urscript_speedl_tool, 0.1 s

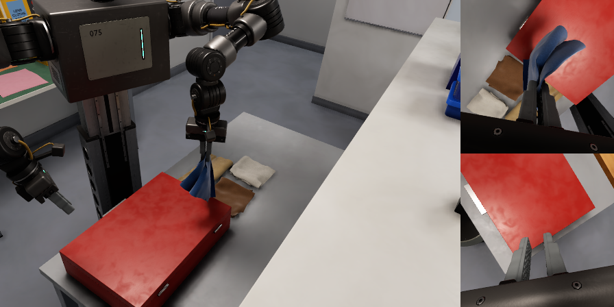R -359 652 614, 46 89 8, 59 -24 -77, 19. L -29 644 832, 0 100 0, -100 0 8, 4. Base. Camera 941, 4 60 80, 100 -7 0

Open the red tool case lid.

speedl(in_tool([0.001, -0.004, -0.006, 0.00, 0.00, 0.00]), a=5) # right
rq_move(211) # right
speedl(in_tool([0.000, 0.000, 0.000, 0.00, 0.00, 0.00]), a=5) # left
rq_move(251) # left
set_base([0.000, 0.000, 0.00])
